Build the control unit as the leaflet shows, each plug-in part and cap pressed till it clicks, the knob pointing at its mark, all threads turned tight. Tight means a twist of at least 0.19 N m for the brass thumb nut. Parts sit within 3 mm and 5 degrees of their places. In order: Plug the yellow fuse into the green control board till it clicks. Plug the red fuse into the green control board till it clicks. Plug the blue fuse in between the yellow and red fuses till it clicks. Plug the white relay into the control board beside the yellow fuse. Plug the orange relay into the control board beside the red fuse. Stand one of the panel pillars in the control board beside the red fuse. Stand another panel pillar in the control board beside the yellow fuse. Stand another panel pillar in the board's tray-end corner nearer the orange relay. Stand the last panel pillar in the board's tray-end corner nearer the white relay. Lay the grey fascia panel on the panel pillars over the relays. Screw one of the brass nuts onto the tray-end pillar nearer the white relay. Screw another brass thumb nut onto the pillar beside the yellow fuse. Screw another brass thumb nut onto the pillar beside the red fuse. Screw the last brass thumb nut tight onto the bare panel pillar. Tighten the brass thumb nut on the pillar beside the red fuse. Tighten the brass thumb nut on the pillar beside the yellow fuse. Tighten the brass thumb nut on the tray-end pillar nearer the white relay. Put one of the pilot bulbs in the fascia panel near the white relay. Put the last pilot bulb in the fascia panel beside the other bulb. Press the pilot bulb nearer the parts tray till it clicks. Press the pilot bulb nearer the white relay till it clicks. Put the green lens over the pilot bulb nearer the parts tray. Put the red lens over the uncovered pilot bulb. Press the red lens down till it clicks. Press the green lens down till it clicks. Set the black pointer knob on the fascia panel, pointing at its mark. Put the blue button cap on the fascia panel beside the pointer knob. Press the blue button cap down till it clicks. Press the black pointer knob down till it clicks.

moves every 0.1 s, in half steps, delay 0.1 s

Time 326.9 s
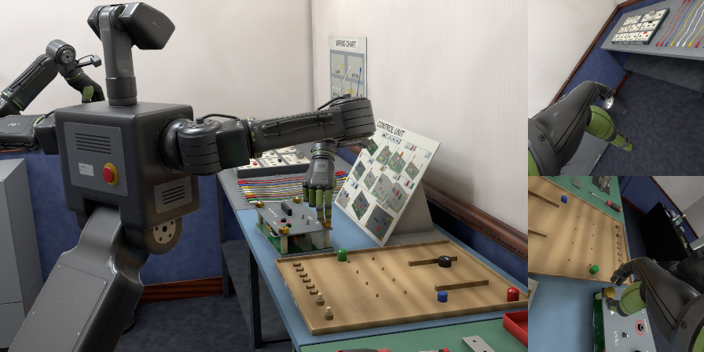C514 R534617614500600501475501403033t515523624i524571626m507571626r490540566l479539559e545551568 L367562712500600500469500405096t515512623i521394624m504394625r487393622l472396602e311560654

R500518498
R500516498
hold
R500502498
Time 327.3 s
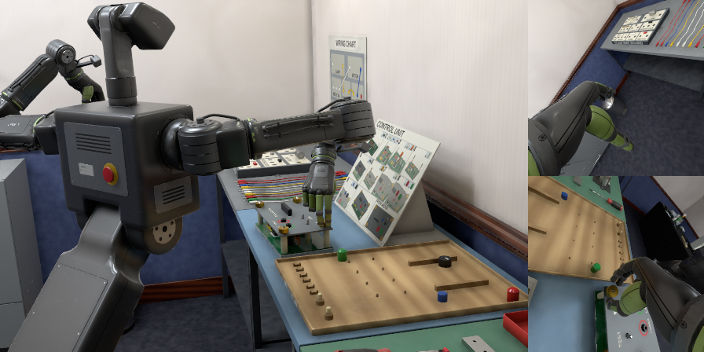C514 R534620614500600501475500403033t515523624i524571626m507571626r490540566l479539559e545552569 L367562712500600500469500405096t515512623i521394624m504394625r487393622l472396602e311560654

Rt500505501i500494500m500494500
Rt500510501
Rt500507500i500494500m500494500
Rt500506500i500494500m500494500
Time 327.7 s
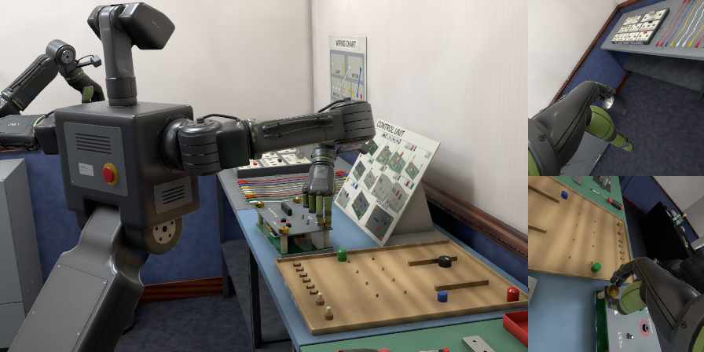C514 R533621614500600501475501403025t515527625i524566626m507567626r490540566l479539559e545553569 L367562712500600500469500405096t515512623i521394624m504394625r487393622l472396602e311560654

Rt501505498i500498499m500498499
Rt501511497i499496499m500496498r500500498l500500499
Rt502517494i499494497m499493496r500500497l501500497
Rt502518494i499493498
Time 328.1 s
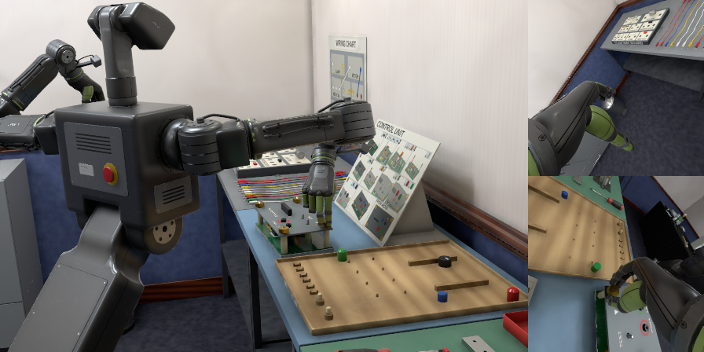C514 R534621614500600501475501403019t515530625i524563625m507564625r490540565l478539559e545553569 L367562712500600500469500405096t515512623i521394624m504394625r487393622l472396602e311560654

R500498498500504500500t502518494i499493498m499491497r500500497
R501498496500528500500m500492497r500500497l501500498
R501498496502554500500t501517495l500500498e505502483
R501498496502582500500r500500497l500500498
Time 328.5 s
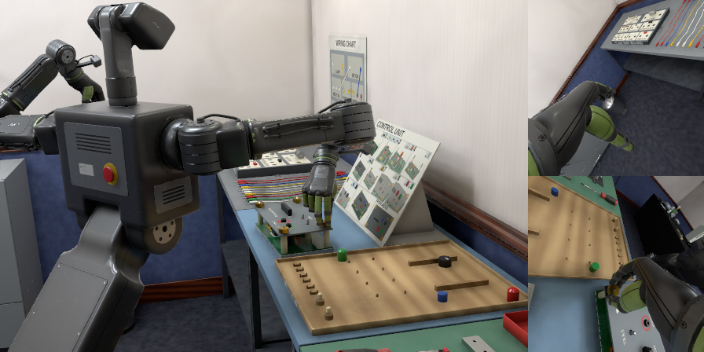C514 R534621614500600501461501408017t515531624i524562625m506564625r490540561l479539556e545553569 L367562712500600499469500405096t515512623i521394624m504394625r487393622l472396602e311560654

R501498496500600500500l500500498
R500500498500608500500r500501497l500501498e509506439
R498500498500608500500
R498500498500608498500
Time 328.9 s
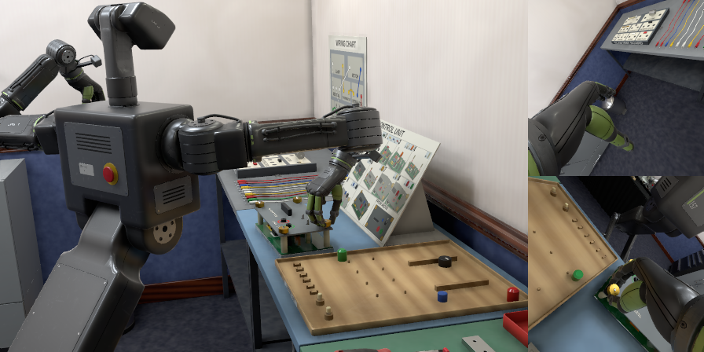C514 R534621614500600501409500458017t514531624i524562625m506564625r490540558l479540553e547555559 L367562712500600500469500405096t515512623i521394624m504394625r487393622l472396602e311560654

R498500498500610500500r499501499l500501498e500504409
R498502498500610500500
R498502498500610500500
R500502498500608498500r500501499e480500406
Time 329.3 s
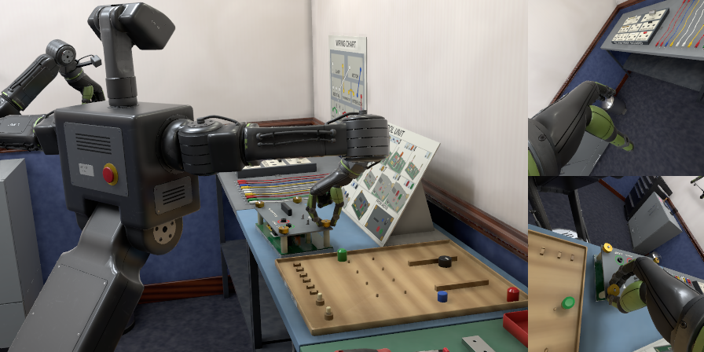C514 R534621614500600500407500537017t514531624i524562625m506564625r490541557l478541551e546555540 L367562712500600500469500405096t515512623i521394624m504394625r487393622l472396602e311561654

R500502498500606498500
R500504498500594500500
R500504498500582500500
R502504498498574500500
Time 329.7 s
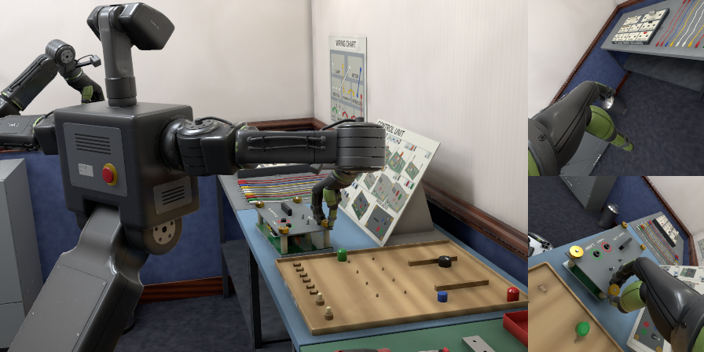C514 R534620614500600501456499590017t513531624i524562625m506564625r490542556l478541551e542556521 L366562712500600500469500405096t515512623i521394624m504394625r487393622l472396602e311561654

R502504498498572498500
R502504498498570498500t504517495m500491497r500501499l500501500
R502504498498568498500
R502504498498572500500
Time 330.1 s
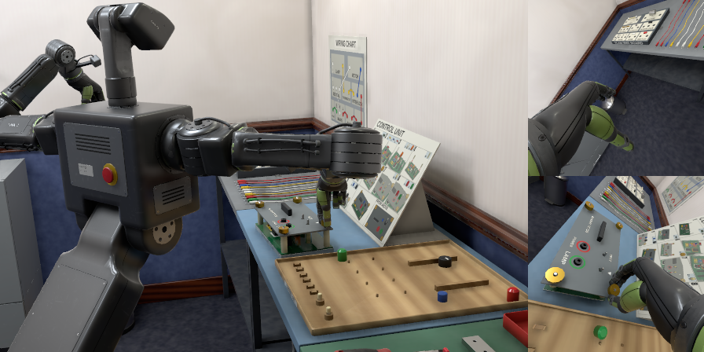C514 R533620614499600501507499600017t514531624i524562625m506564625r490543556l478542551e539557515 L366562712500600500469500405096t515512623i521394624m504394625r487393622l472396602e311561654

R502504498498574500500
R504504499498578498500
R504504499496588497500e526490569
R504502499496598497500
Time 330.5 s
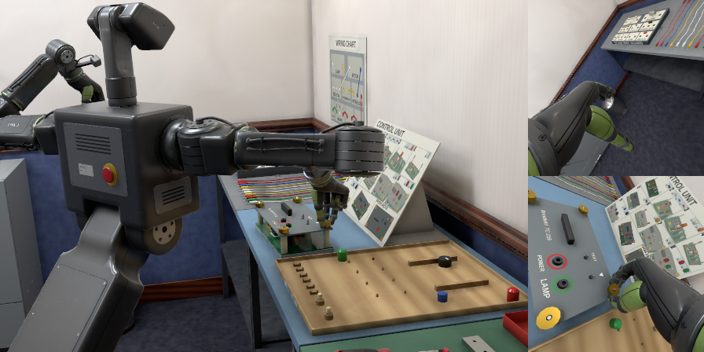C514 R533620614499600502559499581017t515531624i524562625m507564625r490543556l478542551e541557519 L367562712500600500469500405096t515512623i521394624m504394625r487393622l472396602e311561654

R504502499496606497500
R504502499496610497500e523494629
R504502499496610497500
R504500499496610497500e503502614
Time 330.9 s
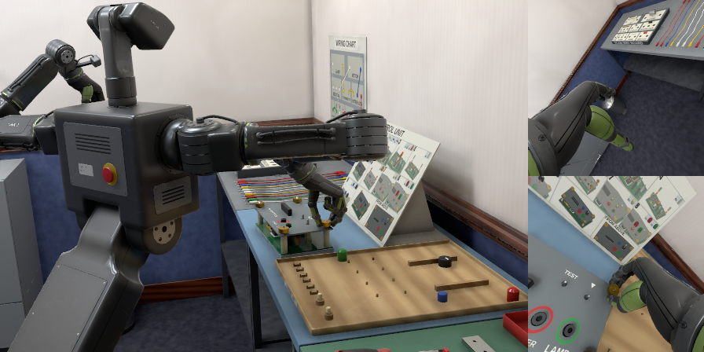C514 R533621614499600502599501516017t516531624i524562625m507564625r490543556l478542551e547555541 L366562712500600500469500405096t515512623i521394624m504394625r487393622l472396602e311560654

R502500498498596498500e496490590
R503500496498576498500e491472570
R503500496498546500500
R503500496498520500500
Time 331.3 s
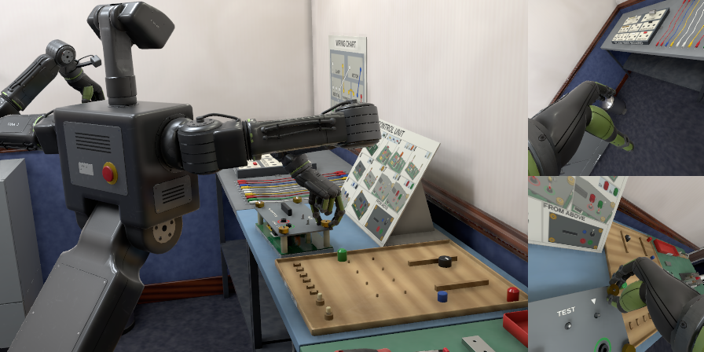C514 R533621614500600502589501454017t516530625i524562625m507563625r490543556l478542551e546553560 L367562712500600500469500405096t515512623i521394624m504394625r487393622l472396602e311560653

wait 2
Rt501515495i499494498m499493497
Rt500506498i499498499m500497499
Rt500499500i500501500m500501500
Rt500498500i500503500m500503500
Rt500496500i500505500m500505500
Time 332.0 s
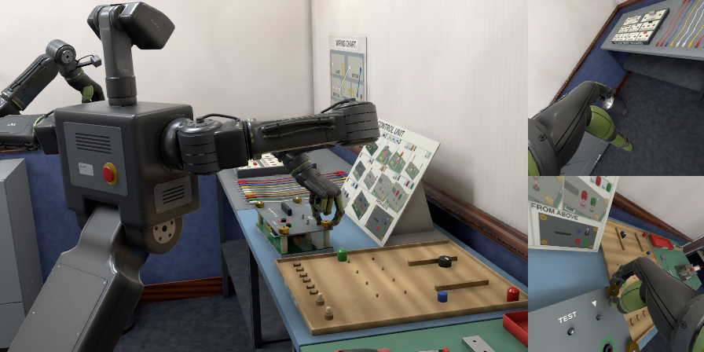C514 R533621614500600501587501450020t515528625i524563625m507564625r490543556l478542551e546552563 L367562712500600500469500405096t515512623i521394624m504394625r487393622l472396602e311560654

Rt500494500i500508500m500507500r500498504l500498503
Rt499494499m500505500l500499503
Rt500497499r500498507l500499503
R502498500500498500500t500499500r500499505l501499505
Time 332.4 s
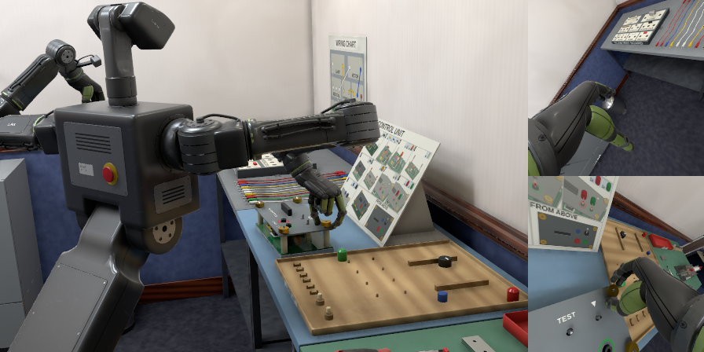C514 R533621614500600501587501450032t515523624i524570625m507570625r490541558l478541553e546552562 L367562712500600500469500405096t515512623i521394624m504394625r487393622l472396602e311560654

R500496500502486500500t500501500r500500504
R500494500502472498500r500500502l501499504e503488482
R500496498502456498500t500501500r500500502
R500498498502444498500r500500502
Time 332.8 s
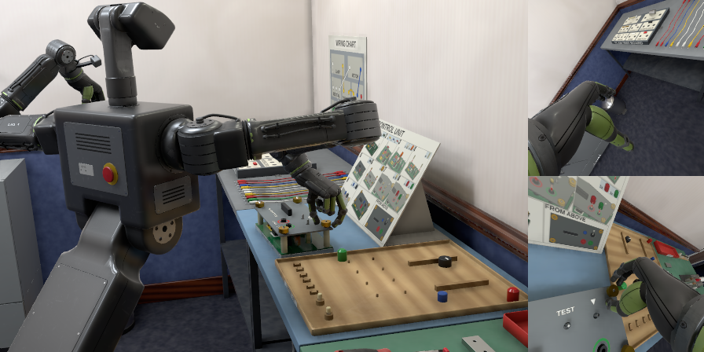C514 R533620614500600502593500463034t515522624i524571625m506571625r490541564l479540558e546551561 L367562712500600499469500405096t515512623i521394624m504394625r487393622l472396602e311560654

R500500498500426500500l500500501
R500500498500408500500r500500501e501492411
R500500498500398500500
R498500498500396500500
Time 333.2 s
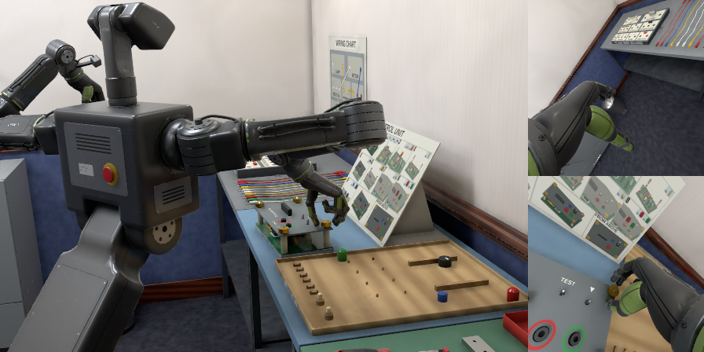C514 R533620614500600502598499522033t515523624i524571625m506571625r490540566l479539559e547550548 L367562712500600499469500405096t515512623i521394624m504394625r487393622l472396602e311560654

R500500498500398500500
R500500498500402500500
R500500498500410500500e472514415
R500500498500418502500
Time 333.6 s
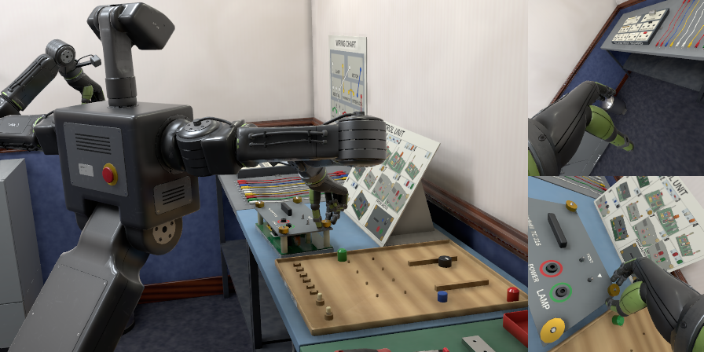C514 R533620614501600501564499577033t515523624i524571625m506571625r490540566l478539559e543553524 L367562712500600500469500405096t515512623i521394624m504394625r487393622l472396602e311561654

R502500500502424502500
R502500500502430500500
R502500500500432500500
R502500498500434500500
